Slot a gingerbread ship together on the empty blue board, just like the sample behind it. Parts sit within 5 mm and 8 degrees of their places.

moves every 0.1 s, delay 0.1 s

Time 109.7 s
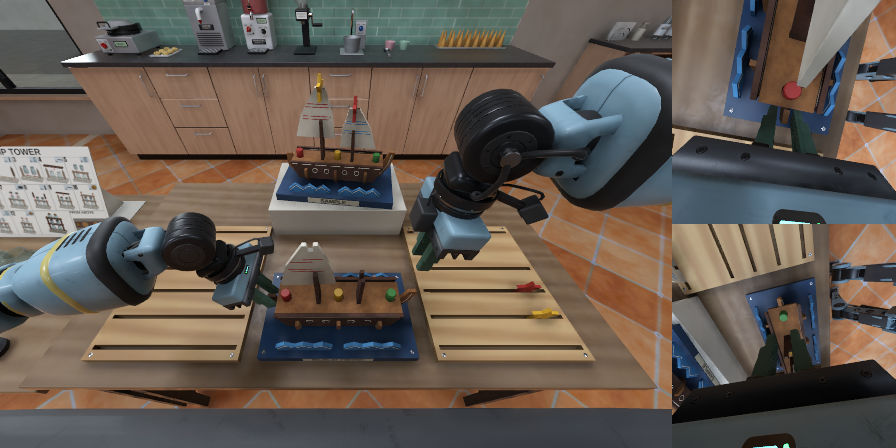C547 R540582305493600501498501400020e617521278 L466619308540592499497500400020e376568273 E500547

R559524498500500498500
R559525498500500498500e533518460
R558525499500500498500
R558525499500500498500
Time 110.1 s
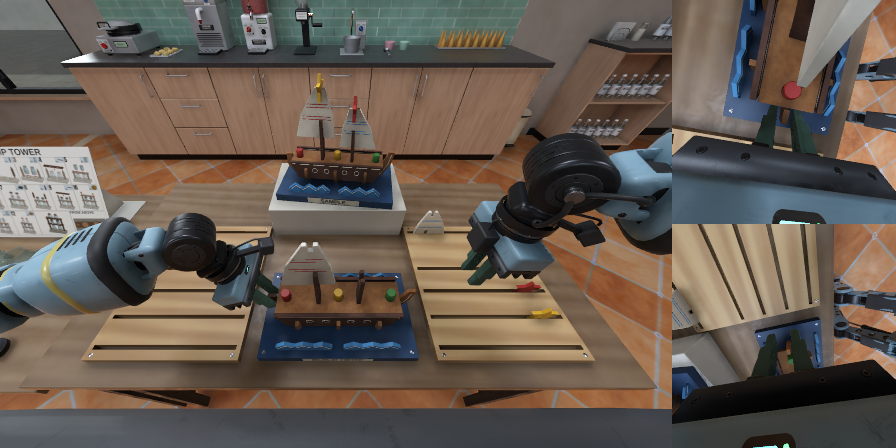C547 R566593304496600501498500400020e633530261 L466619307540592499497500400020e376568273 E500547

R558526499500500498500
R558527498500500498500
R557527499
R555527499500500498500
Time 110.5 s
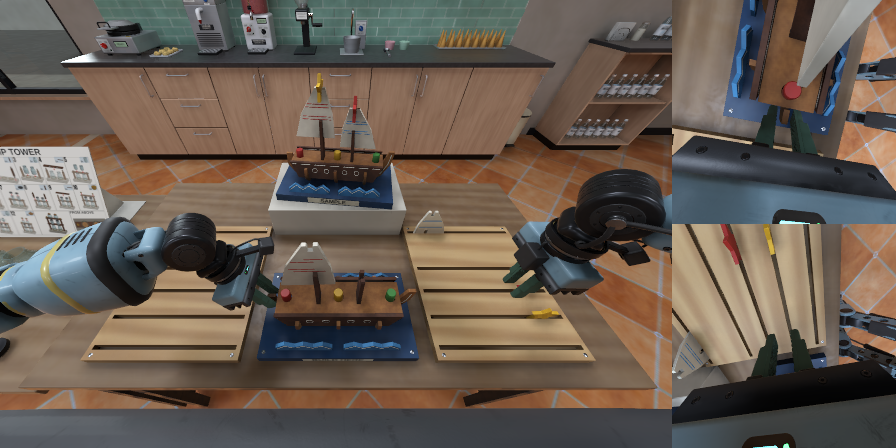C547 R591604302498600500498500400020e642538244 L466619307540592499497500400020e376568273 E500547

R553526498
R546523499
R538521499
R528517500501500499500
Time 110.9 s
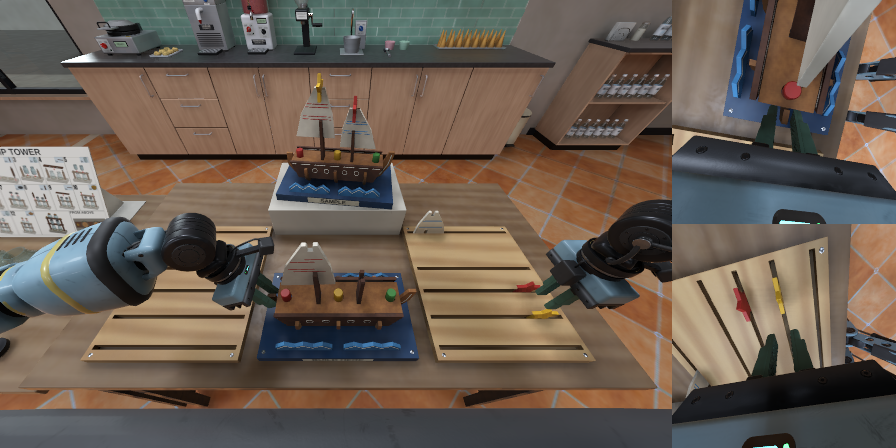C547 R613615301500600500498500400020e645543232 L466619307540592499497500400020e376568273 E500547

R519514500
R509511500
R503510500
hold
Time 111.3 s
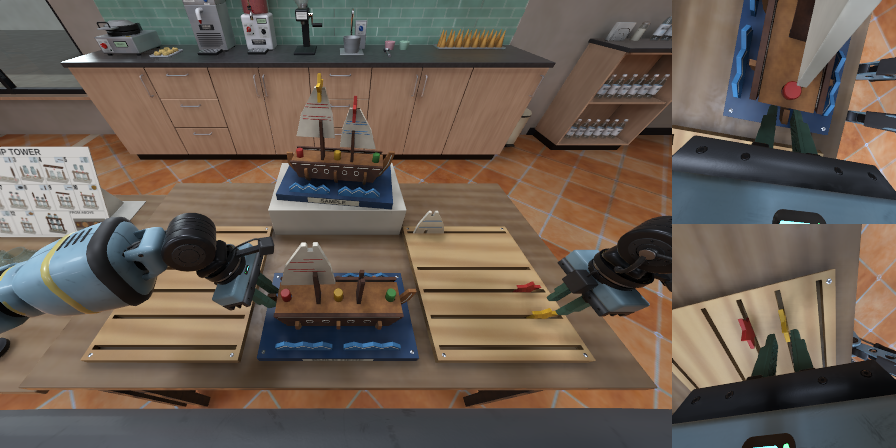C547 R622621301500600500498500400020e645544230 L466619307540592499497500400020e376568273 E500547

hold
hold
hold
hold
R500506500
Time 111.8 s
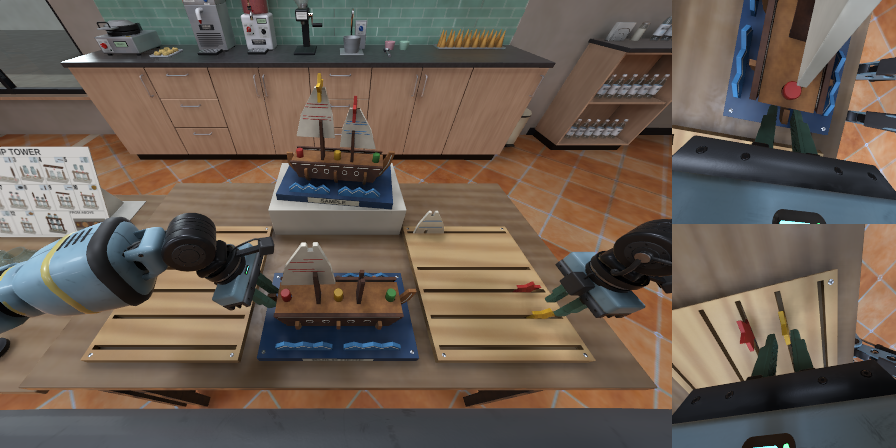C547 R622623301501600500498500400020e645544230 L466619307540592499497500400020e376568273 E500547

R499513499
R500516499
R500516500
R500512500
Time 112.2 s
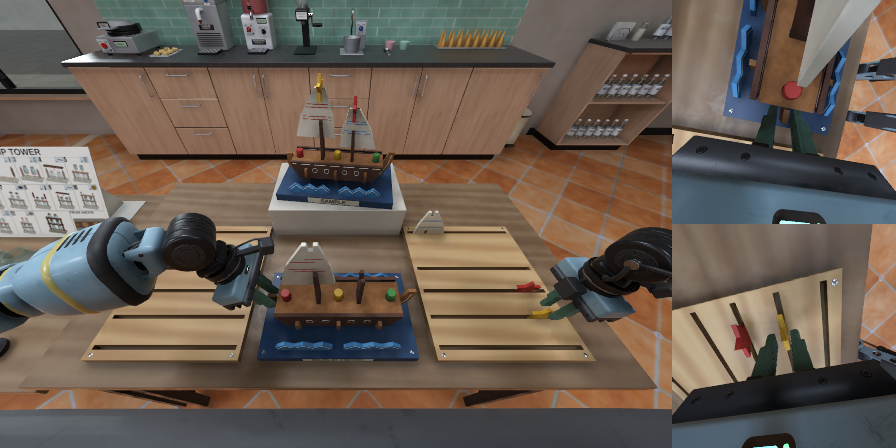C547 R622629300501600500499500400020e645545232 L466619307540592499497500400020e376568273 E500547

R500508501500501500480
hold
R500501500500500500500
hold
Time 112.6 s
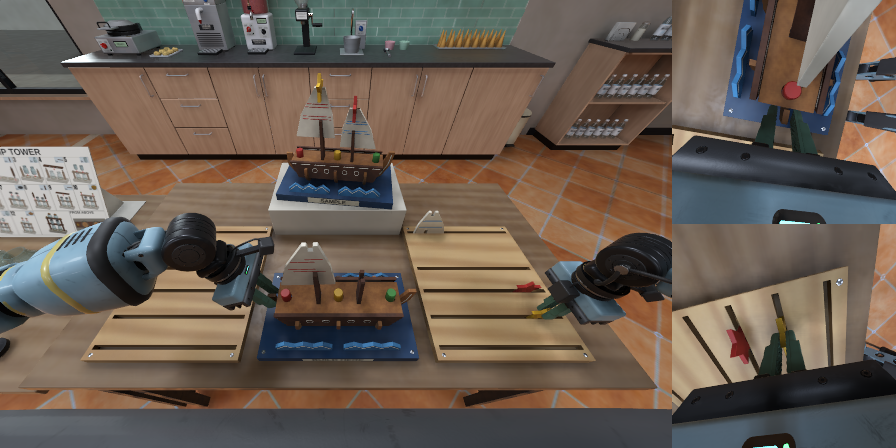C547 R622631300501600500498500400008e645545233 L466619307540592499497500400020e376568273 E500547

hold
R501495500
R500489500
R499485500
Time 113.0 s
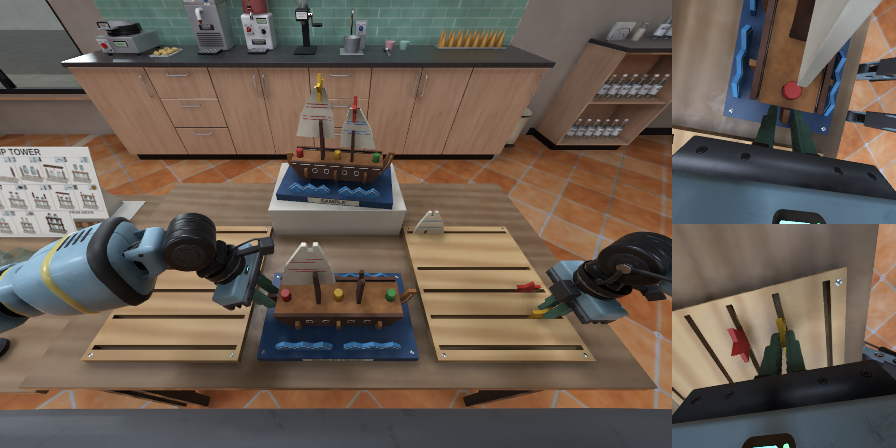C547 R622628300501600500498500400008e645545232 L466619307540592499497500400020e376568273 E500547

R496484500500499500500
R487482500500497500500
R476480501500494500500
R463477502499491500500e498493515
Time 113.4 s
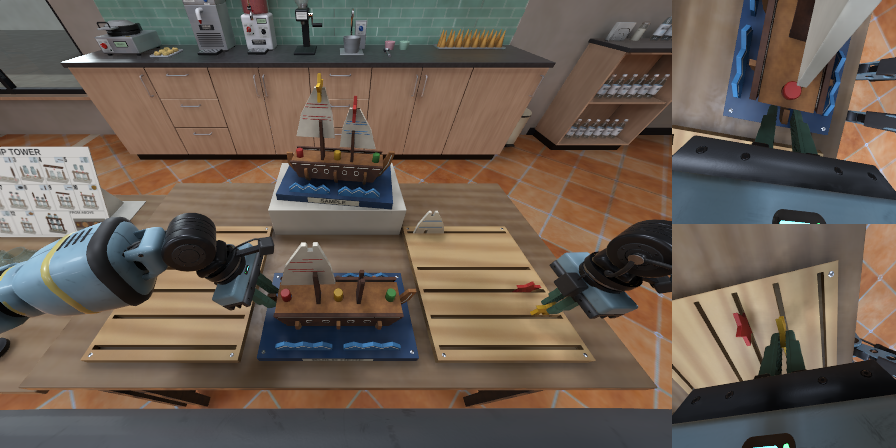C547 R618622301501600501501501400008e645544231 L466619307540592499497500400020e376568273 E500547

R454473502499487500500e495489523
R449470501499484500500e493487527
R447470501499483500500
R446471501499481500500
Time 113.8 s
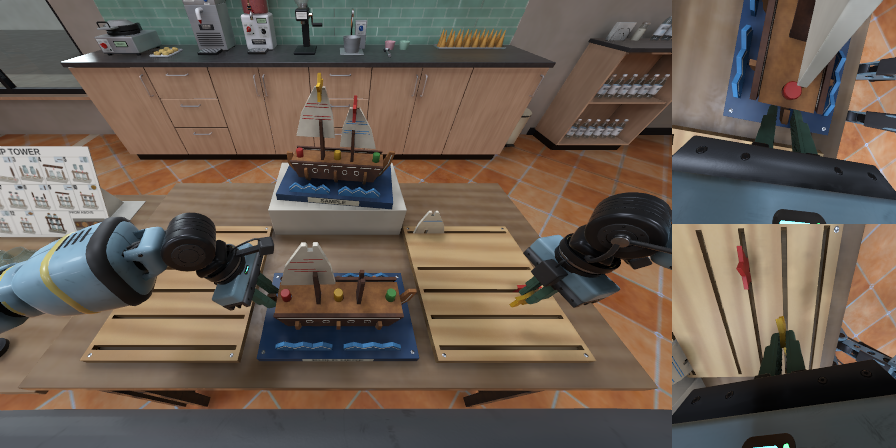C547 R598609302501600500521500402008e643540239 L466618307540592499497500400020e376568273 E500547

R445471501499479501500
R445471502499478501500
R446472502499478500500e476479541
R445472501500477500500e470476541
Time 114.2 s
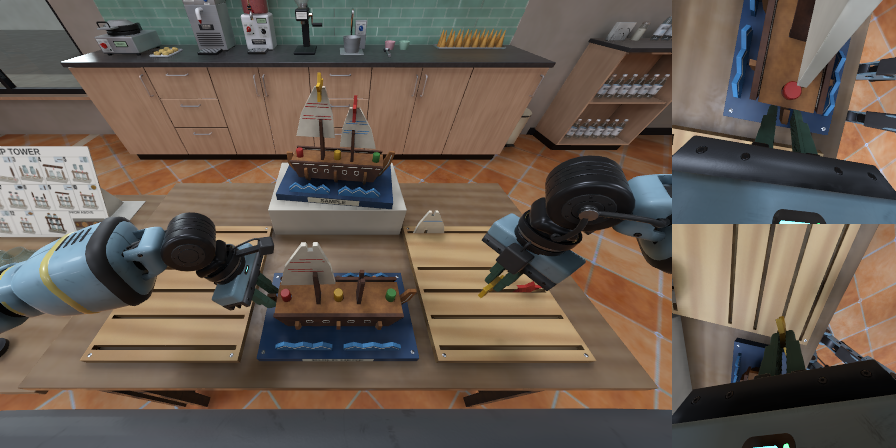C547 R574597303501600499550499413008e637534256 L466618307540592499497500400020e376568273 E500547

R445472501500477500500e466477540
R445471502499477500500e462479538
R446473502499477500500e458481536
R446472502499477500500e456481532
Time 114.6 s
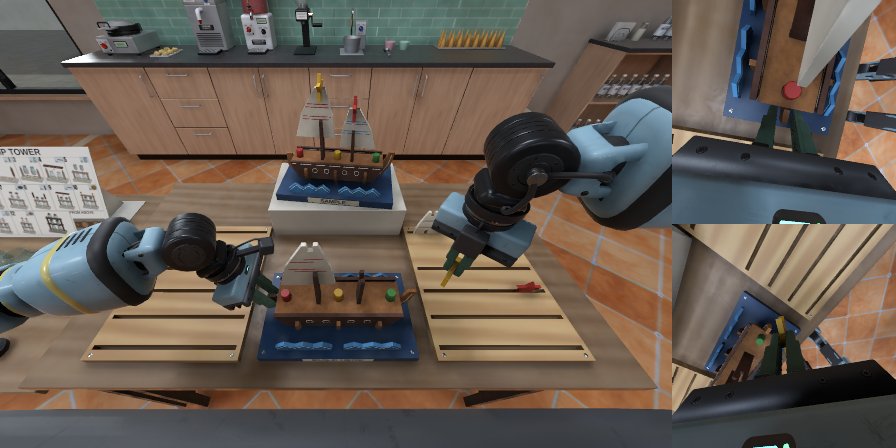C547 R550585305502600499576497436008e622524274 L466619307540592499497500400020e376568273 E500547

R445473502500478500500e454480528
R445473501500478500500e451480524
R444473502500479500500
R445475502500481500500
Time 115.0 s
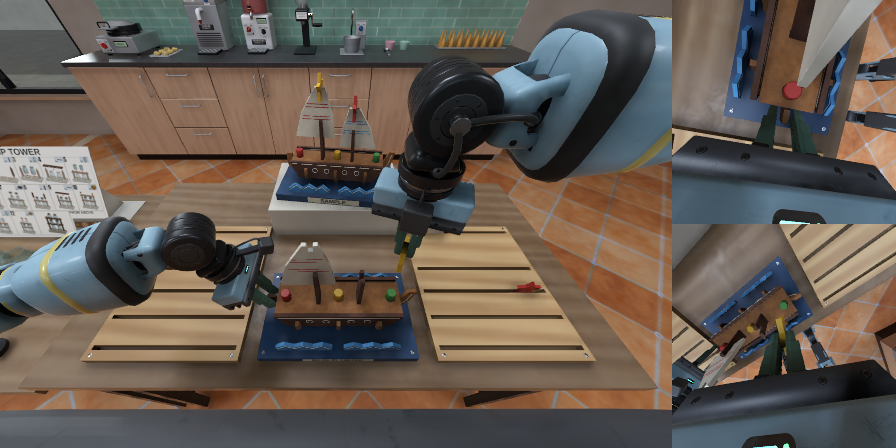C547 R526572306503600499593497465008e602515287 L466618307540592499497500400020e376567273 E500547

R446474502500483500500
R449476501500485500500e451489509
R454480501500488500500e454488504
R463485501500491500500
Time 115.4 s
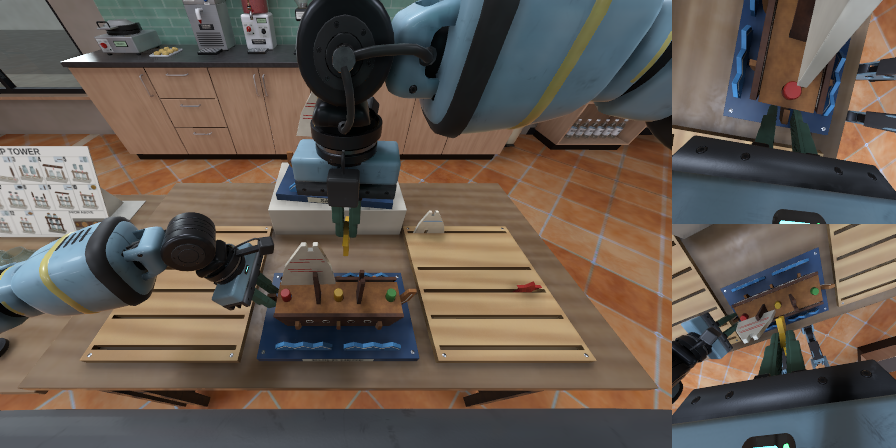C547 R503562307504600499599496488008e579510294 L466618307540592499497500400020e376568273 E500547

R470489501500493501500
R479494501500496501500
R488500501500498500500
R495505501
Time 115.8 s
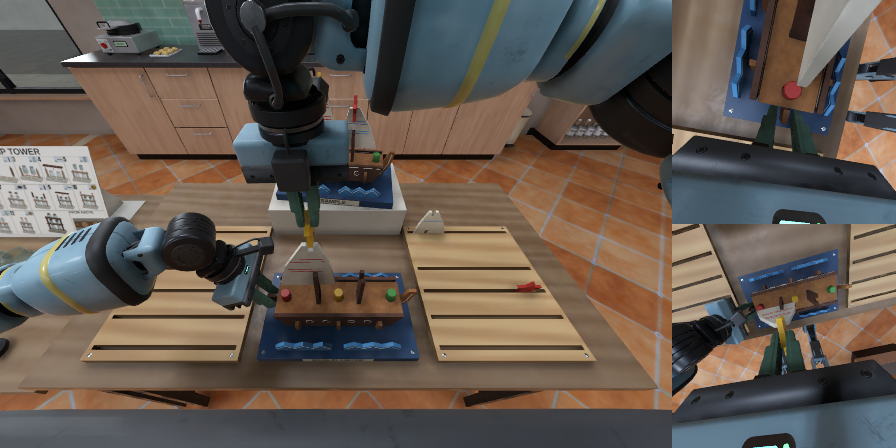C547 R491558307504600499600496497008e566508294 L466618307540592499497500400020e376568273 E500547

R499508500
R501506500
hold
hold
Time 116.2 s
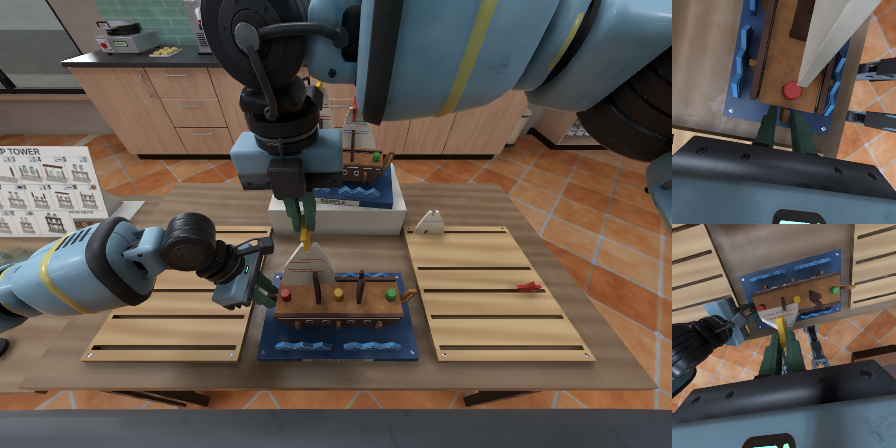C547 R490560307504600499600496497008e564509295 L466618307540592499497500400020e376568273 E500547

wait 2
R501502499501500500500
R502504499
R501506500501500501500
R501508500
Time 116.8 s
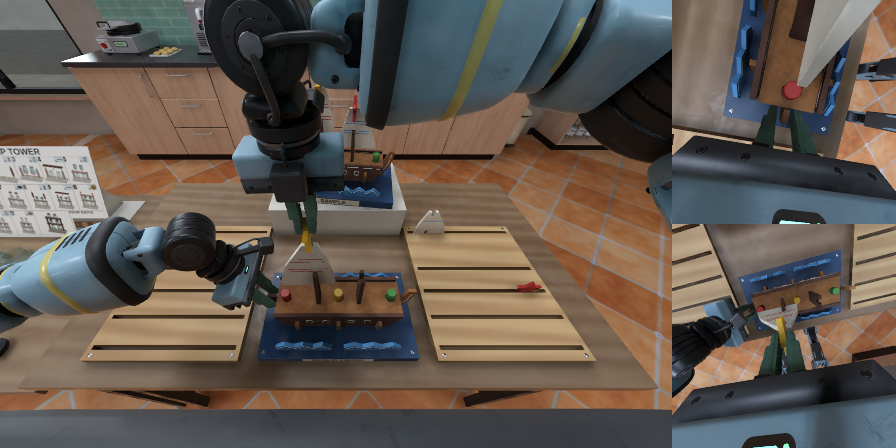C547 R491561307504600500600496498008e565509295 L466618307540592499497500400020e376568273 E500547

R501510500
R501511500
R501511500
R501511500
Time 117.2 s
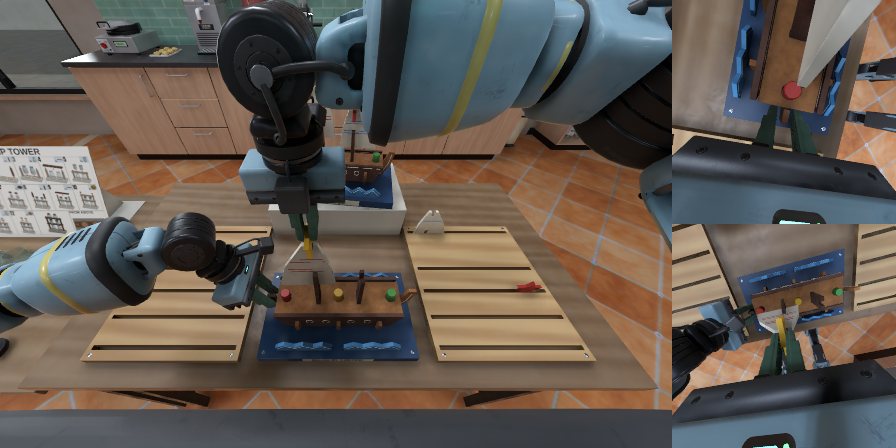C547 R491566307503600501600497498008e566511296 L466618307540592499497500400020e376568273 E500547

R501509500
R501507500
hold
hold
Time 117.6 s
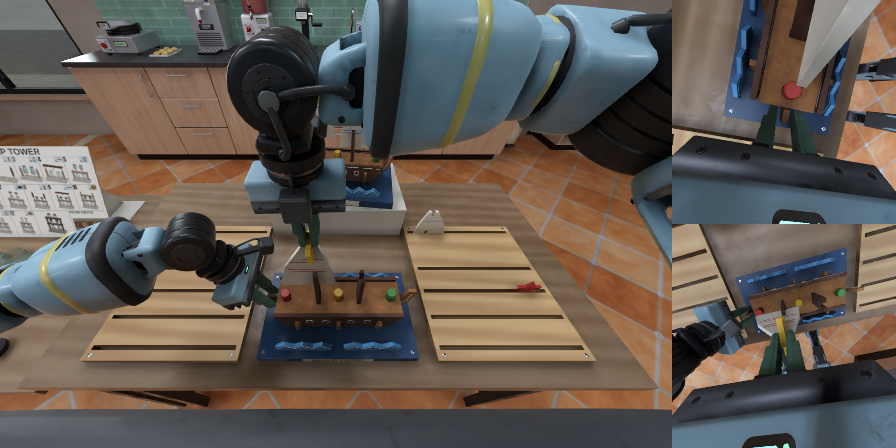C547 R491569307503600501600497498008e566513297 L466618307540592499497500400020e376568273 E500547

R500502500500500500512
hold
hold
hold
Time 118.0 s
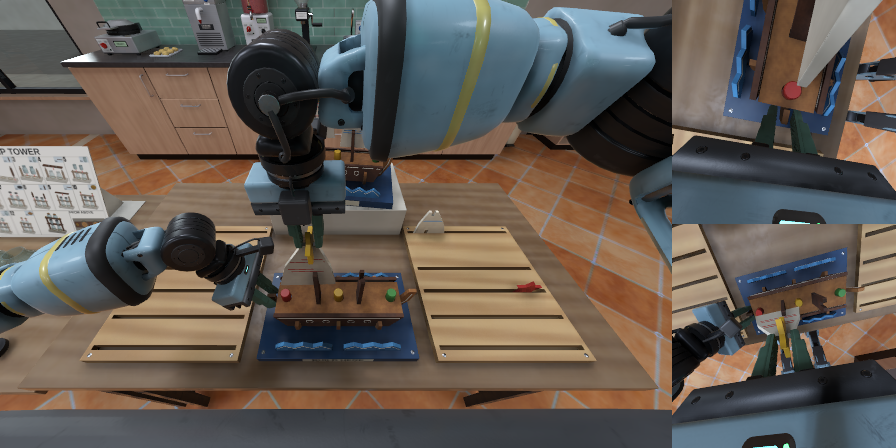C547 R491570307504600501600497498020e566513297 L466618307540592499497500400020e376568273 E500547

R501498500
R500493500
R500488500
R500482500
R502478502e501488495
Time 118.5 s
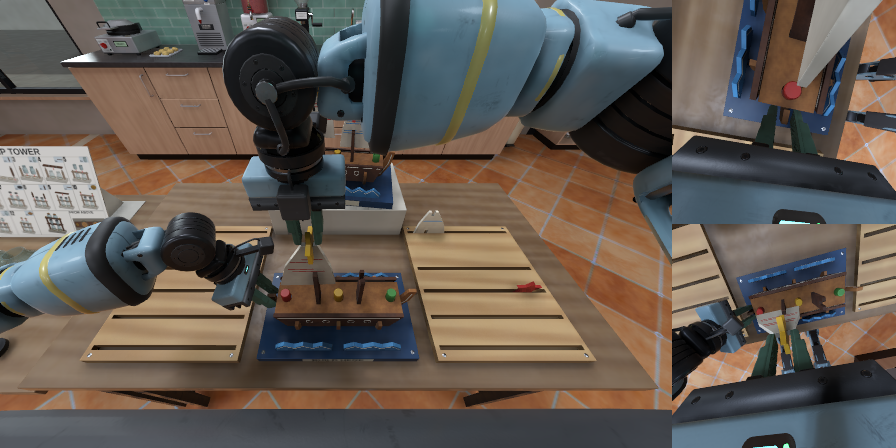C547 R491567307503600501600497498020e566512296 L466618307540592499497500400020e376568273 E500547

R509483507499503500500e507491496
R518493515500506500500e515497498
R530504523500511500500e524504500
R539511530500516500500e531508500
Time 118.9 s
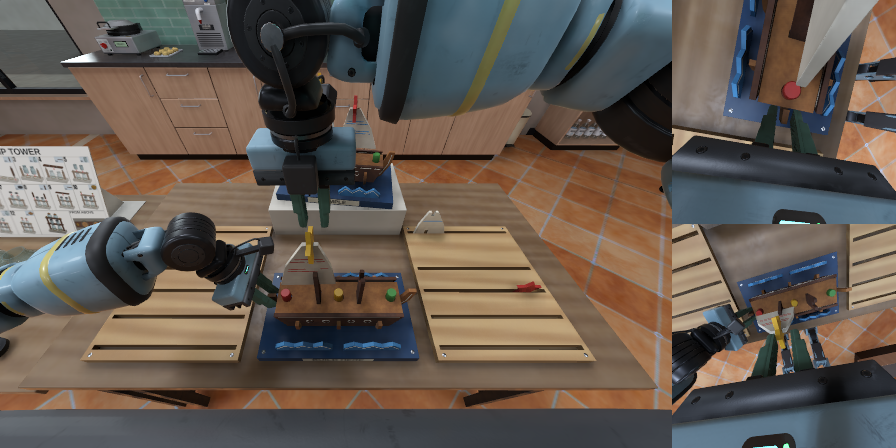C547 R495560310503600500600497493020e569509295 L466618307540592499497500400020e376568273 E500547

R544517534500520501500e535511499
R545520536500523501500e533512498
R546523535500526500500
R546524535501528500500
